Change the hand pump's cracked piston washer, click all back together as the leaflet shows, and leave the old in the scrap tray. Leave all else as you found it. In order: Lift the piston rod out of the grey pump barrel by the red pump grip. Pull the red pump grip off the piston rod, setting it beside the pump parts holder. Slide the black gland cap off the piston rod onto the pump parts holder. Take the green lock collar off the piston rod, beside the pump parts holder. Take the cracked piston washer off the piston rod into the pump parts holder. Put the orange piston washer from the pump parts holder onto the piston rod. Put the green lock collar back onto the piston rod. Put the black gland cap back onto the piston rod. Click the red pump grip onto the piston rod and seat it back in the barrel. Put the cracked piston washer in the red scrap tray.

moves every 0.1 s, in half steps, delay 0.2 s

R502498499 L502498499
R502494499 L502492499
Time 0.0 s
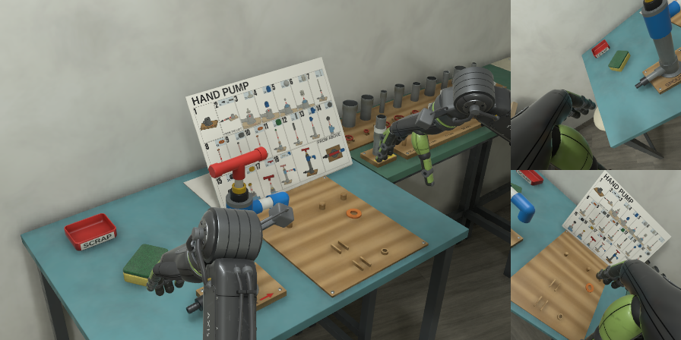C533 R573663509500600499436501577096t515488623i521606624m504606625r487607622l472604602e653655498 L480666420501600500564499423096t515512623i521394624m504394625r487393622l472396602e499665342

R504482498e500484500 L502480499e501484502
R504466498e500468500 L504466500e500468500
R503452501e500456500 L504452500e499458503
R503450501e497454499 L502448499e499456507
R502448499e497454499 L502448499e500454504
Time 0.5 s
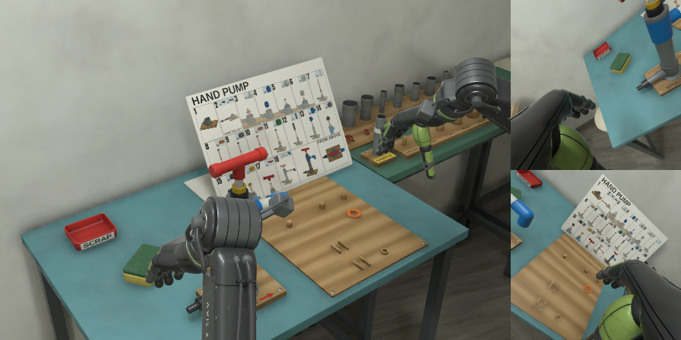C533 R573656509501600499436501577096t515488623i521606624m504606625r487607622l472604602e653649498 L480659420501600500564499423096t515512623i521394624m504394625r487393622l472396602e499659342

R502452499e498456501 L502454499e500456500
R504458498e500460500 L504458498e500460500
R504460498e500462500 L504458498e501460502
R504456498e500458500 L504454498e501458502
R502456499e500456500 L502454499e500456500
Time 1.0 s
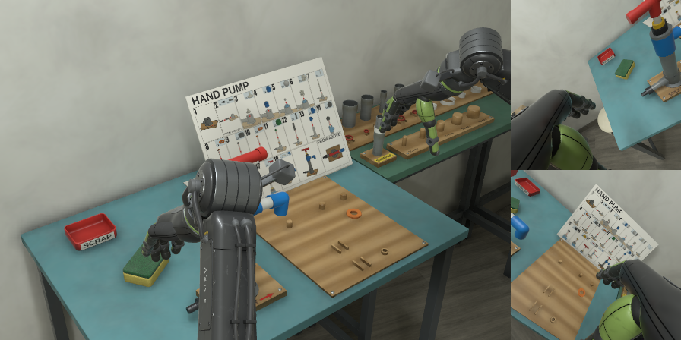C533 R573644509501600499436501577096t515488623i521606624m504606625r487607622l472604602e653637498 L480647420501600500564499423096t515512623i521394624m504394625r487393622l472396602e499647343

R502464499e502462499 L502464499e501460497
R504478498e502476499 L502478499e501474497
hold
hold
hold
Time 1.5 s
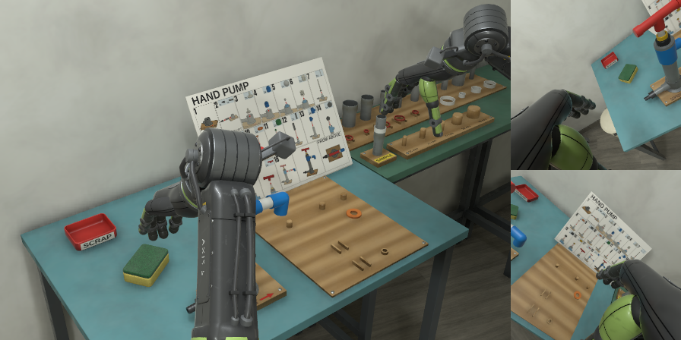C533 R573637509501600499436501577096t515488623i521606624m504606625r487607622l472604602e654629498 L480640420501600500564499423096t515512623i521394624m504394625r487393622l472396602e499638342

hold
R503496501
B502501500
B509502500
B519505499
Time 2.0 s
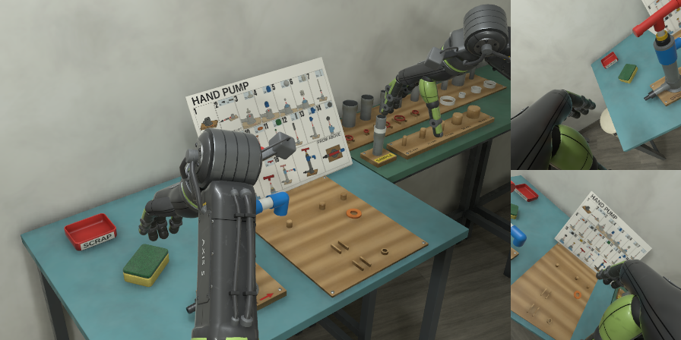C533 R573636509501600499436501577096t515488623i521606624m504606625r487607622l472604602e653629498 L480639420501600500564499423096t515512623i521394624m504394625r487393622l472396602e499638342

B529508498
B538510497
B544512498
B548513498
B549513497
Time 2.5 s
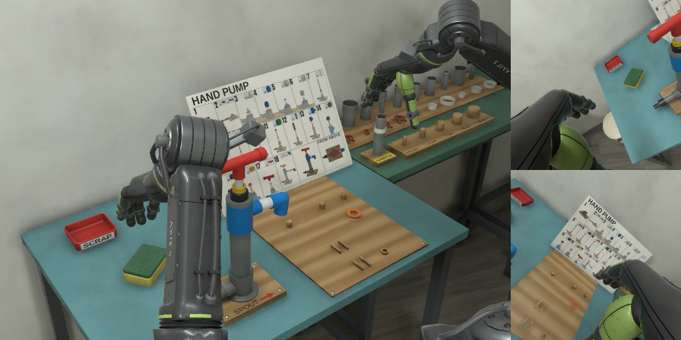C533 R557637522501600499436501577096t515488623i521606624m504606625r487607622l472604602e640629508 L464640433501600500564499423096t515512623i521394624m504394625r487393622l472396602e484639353

B548513497
B544512497
B538510498
B531508498
R507496497 B521506499
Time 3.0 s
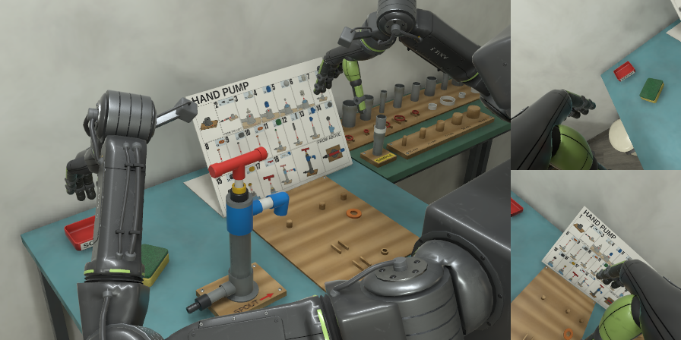C533 R540637535501600499437501578096t515488623i521606624m504606625r487607622l472604602e620629523 L445640448501600500563499422096t515512623i521394624m504394625r487393622l472396602e463638369

B511503500
L509494496
hold
hold
hold
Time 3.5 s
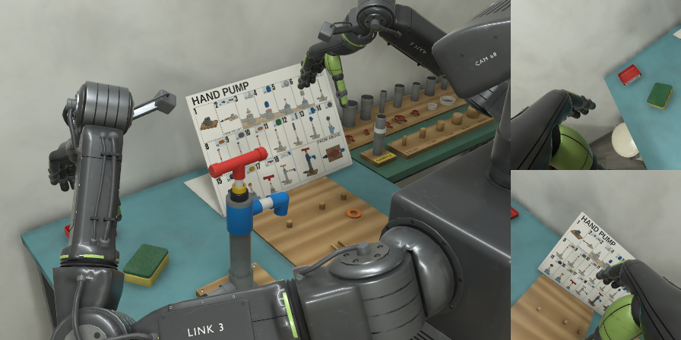C533 R536636538500600500437501578096t515488623i521606624m504606625r487607622l472604602e616629527 L441639451501600500563499422096t515512623i521394624m504394625r487393622l472396602e458638373

hold
hold
hold
hold
hold
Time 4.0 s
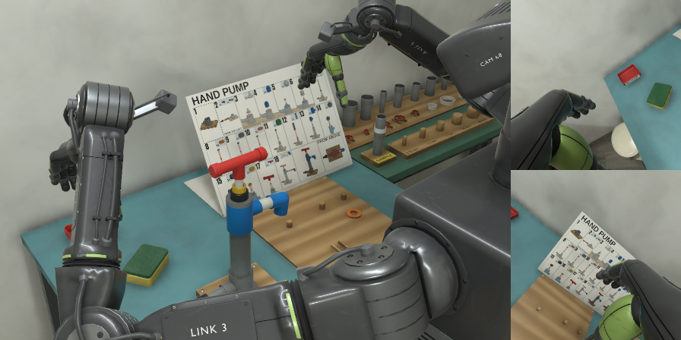C533 R535637539501600499437501578096t515488623i521606624m504606625r487607622l472604602e615629526 L440640452501600500563499422096t515512623i521394624m504394625r487393622l472396602e458638373

hold
R502500499
R498500496496500502500
R493500490494498505500
R487502482491496509500e500502500
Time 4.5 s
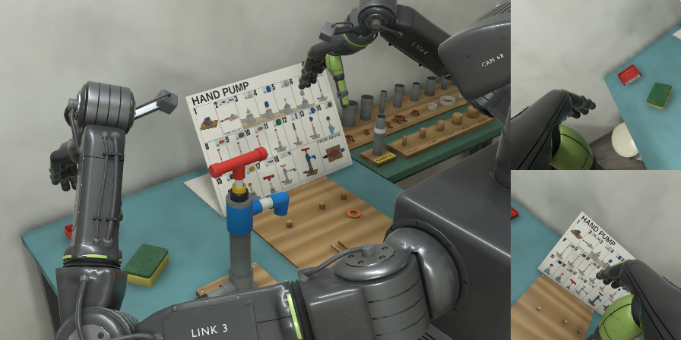C533 R535637538500600498437501578096t515488623i521606624m504606625r487607622l472604602e615629526 L441640452501600500563499422096t515512623i521394624m504394625r487393622l472396602e458638373

R481504474487496511500
R477502467482496513500e500502500
R472502460476496516500e500500500
R469500453471496518500e497506499
R466498443464496522500e497508499
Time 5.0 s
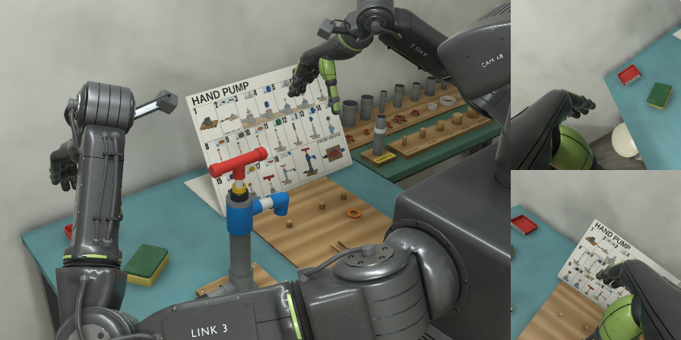C533 R528638531489598484434505575096t515488623i521606624m504606625r487607622l472604602e615629526 L441640451501600500563499422096t515512623i521394624m504394625r487393622l472396602e458638373

R464492435458496523500e497510499
R464486429453496522500e497508499
R464478424447498523500e497508499
R467470421440500522500e497508499
R470460419430500520500e495512498
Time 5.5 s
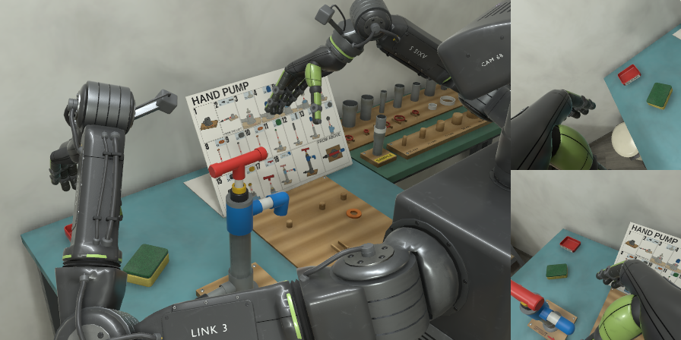C533 R517634511471579446429520568096t515488623i521606624m504606625r487607622l472604602e614631526 L441640452501600500563499422096t515512623i521394624m504394625r487393622l472396602e458638373

R474446422423502519500e492514497
R477434429417504516500e492514497
R480424439410506512500e495510498
R484416452403506506500e495510498
R486410471399506502500e496516497
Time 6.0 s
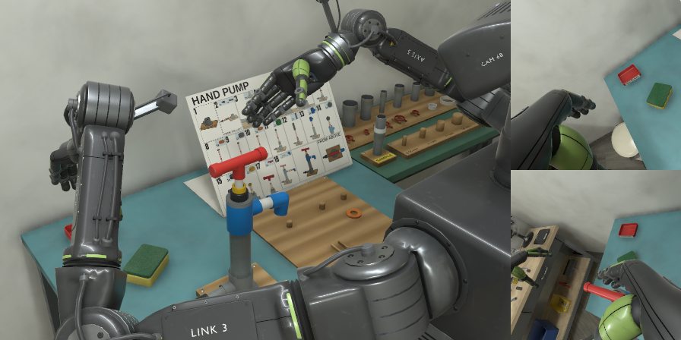C533 R508617490460518410425550543096t515488623i521606624m504606625r487607622l472604602e613634526 L441640452501600500563499422096t515512623i521394624m504394625r487393622l472396602e458638373

R488408493393508498500e496516497
R487410515387506492500e494518496
R485420538383504487500e494518496
R482434560379504483500e494514496
R479456577376502477500e496518495
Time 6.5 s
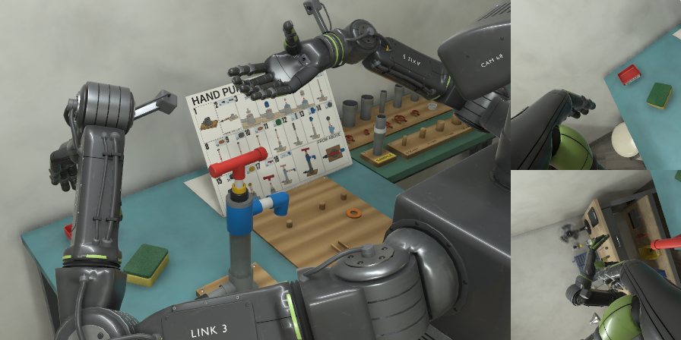C533 R503590491453435440429568482096t515488623i521606624m504606625r487607622l472604602e612638525 L441640451501600500563499422096t515512623i521394624m504394625r487393622l472396602e458638373

R476480589375500475500e493520495
R472504595374500474500e496520495
R470526590381502473500e494514496
R470536572394504473500
R470536548402504471500
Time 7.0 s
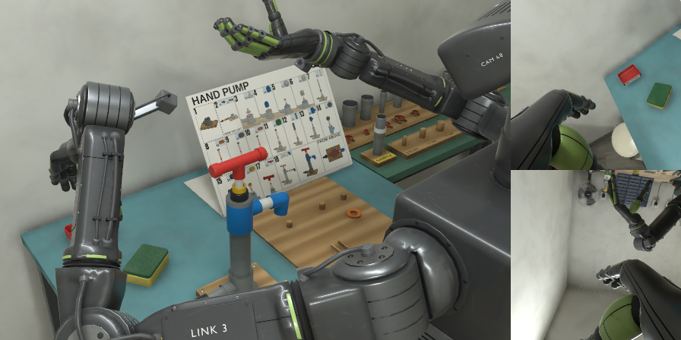C533 R494587519436430531439522424096t515488623i521606624m504606625r487607622l472604602e611641524 L441640451501600500563499422096t515512623i521394624m504394625r487393622l472396602e458638373

R470540530400502466500e484468503
R474550515393502462500e482456504
R484562499392506459500e487448504
R498568486395510457500e488442503
R510574475401516456500e487442502
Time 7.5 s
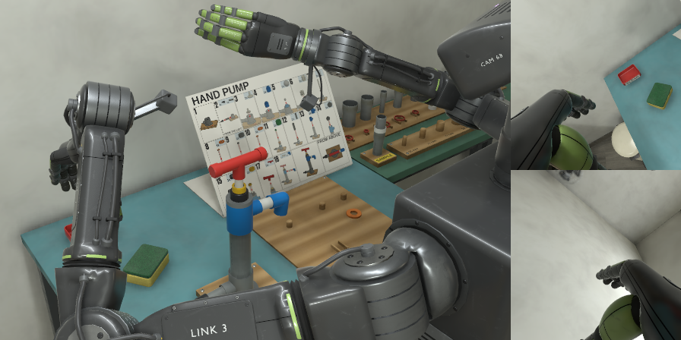C533 R486603528427508568434466433096t515488623i521606624m504606625r487607622l472604602e607632525 L441640451501600500563499422096t515512623i521394624m504394625r487393622l472396602e458638373

R527578467407524454500e488444499 Le500504504
R540568459413530453500e492442497
R546552458425534458500e493440495
R547532464441536469500e495446494
R545512474453540476500e498444492
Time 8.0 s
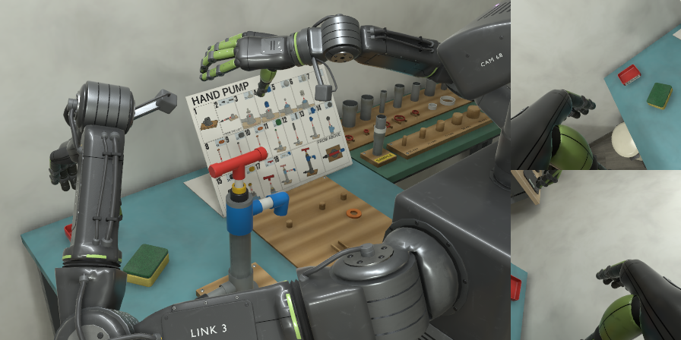C533 R493626518460582541409461488096t515488623i521606624m504606625r487607622l472604602e605617525 L441640451501600500563499422096t515512623i521394624m504394625r487393622l472396602e458639374

R542502480460542481500e499440489
R541500485466542485500e498446487
R540496487472542487500e501454488
R540494492477542489500e500456487
R541494494480540490500e500460487
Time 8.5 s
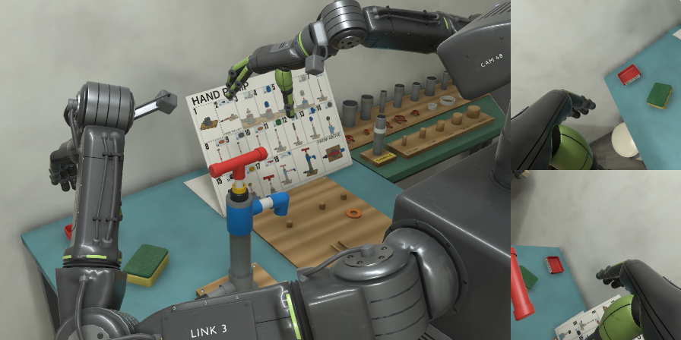C533 R505629511486598517408481535096t515488623i521606624m504606625r487607622l472604602e605602522 L441640451501600500563499422096t515512623i521394624m504394625r487393622l472396602e458639373

R539492494483538493500e503464488
R537492498488536493500e503466488
R533492500490534494500e501470488
R530492499491532495500e501474488
R526494499494526496500e502478490
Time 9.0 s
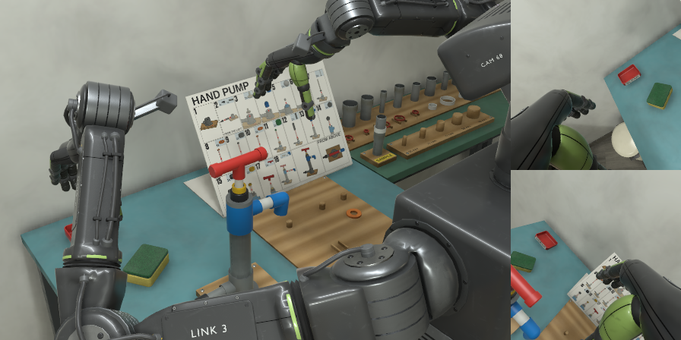C533 R515627510497600505426495567096t515488623i521606624m504606625r487607622l472604602e607592519 L441640451501600500563499422096t515512623i521394624m504394625r487393622l472396602e458639373

R524494500496522497500e503482492
R521492501496518497500e501486493
R516494501497514499500e500490496
R512496501498510501500e501494497
R509496500
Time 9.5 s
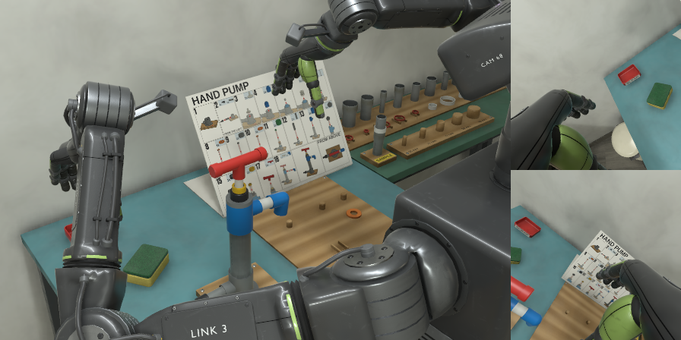C533 R521626509500600500441500581096t515488623i521606624m504606625r487607622l472604602e608587517 L441640451501600500563499422096t515512623i521394624m504394625r487393622l472396602e458639373

hold
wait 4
R506498499
hold
hold
hold
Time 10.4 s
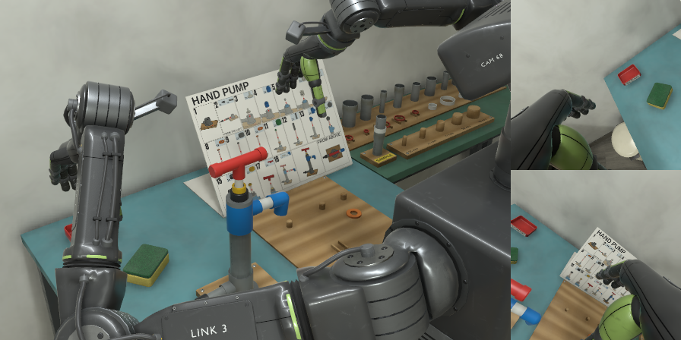C533 R522626509500600500443500582096t515488623i521606624m504606625r487607622l472604602e609587517 L441640451501600500563499422096t515512623i521394624m504394625r487393622l472396602e458639373

hold
Rr500497501
Ri501500500m501500500r500476499l501488505
Ri502500500m502500500r501442481l505457504
Ri502500500r502440455l507437481
Rr502462451l505450456
Rr501489467l503477458
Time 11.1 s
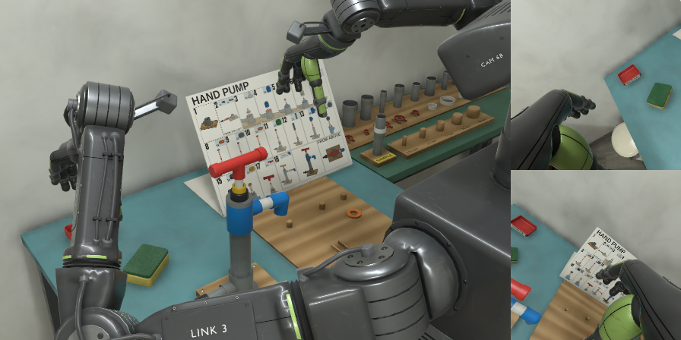C533 R522626509500600500443500582096t515488623i522605624m505606625r488563613l475575609e609587517 L441640451501600500563499422096t515512623i521394624m504394625r487393622l472396602e458639373

Rr501499488
Rr501500498l500501491
Rr501500498l500501496
Rr500500498l500501497 Li499500500m500510500r500504501
Rr500500496 Li497500500m500534493r500524499l501512505
